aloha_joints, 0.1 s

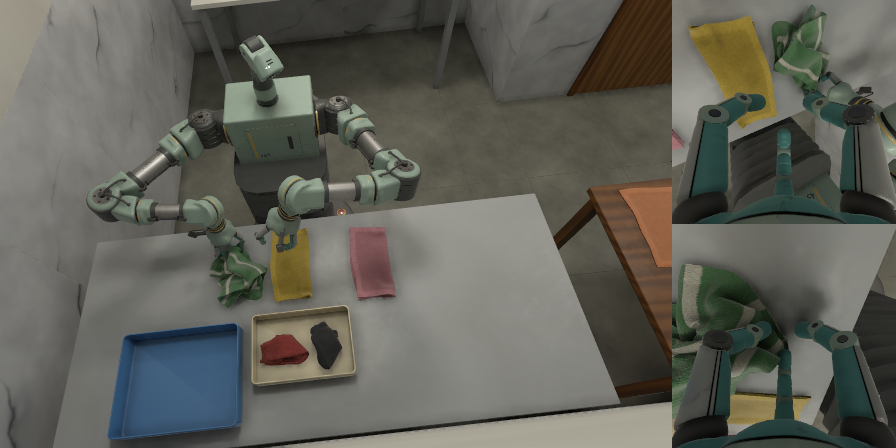R joints 94 50 -103 139 -126 98 87, 340 -205 820, 1 0 -100, -88 47 -1, 33, tips 0 -25 147, 20 11 147, -22 14 147. L joints 103 26 -80 108 -98 91 -12, 428 -13 1019, 0 -42 -91, 35 -85 39, 49, tips 0 33 147, 28 -16 147, -28 -16 147. Torso joints 264. Base. Camera 953 177 2029, -48 -1 -88, 9 99 -5
[1.805, 0.462, -1.392, 1.889, -1.715, 1.596, -0.214, 0.35, 0.000, 0.033, 0.147, 0.028, -0.016, 0.147, -0.028, -0.016, 0.147, 1.646, 0.873, -1.795, 2.418, -2.205, 1.712, 1.518, 0.23, 0.000, -0.025, 0.147, 0.020, 0.011, 0.147, -0.022, 0.014, 0.147, 0.264, 0.000, 0.000, 0.000]

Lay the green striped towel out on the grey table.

[1.805, 0.461, -1.393, 1.886, -1.714, 1.597, -0.216, 0.35, 0.000, 0.033, 0.147, 0.028, -0.016, 0.147, -0.028, -0.017, 0.147, 1.636, 0.870, -1.802, 2.396, -2.199, 1.704, 1.500, 0.20, 0.000, -0.028, 0.147, 0.015, 0.008, 0.147, -0.018, 0.010, 0.147, 0.263, 0.000, 0.000, 0.000]
